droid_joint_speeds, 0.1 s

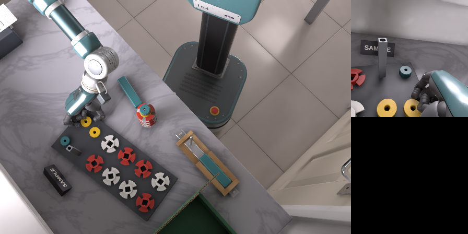R joints 100 64 -124 130 -151 72 -40, 501 -222 7, 32 27 -91, 67 -74 1, 23, tips 17 20 106, 17 74 108, 6 43 75, -10 40 66, -21 39 60. Torso joints 635. Camera 609 119 981, -23 -11 -97, -40 92 -1

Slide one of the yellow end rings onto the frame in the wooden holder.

[-0.03, -0.02, 0.00, -0.03, -0.03, -0.02, 0.02, 0.75, 0.000, 0.000, 0.000, 0.000, 0.000, 0.000, 0.000, 0.000, 0.000, 0.000, 0.000, 0.000, 0.000, 0.000, 0.000, 0.000]
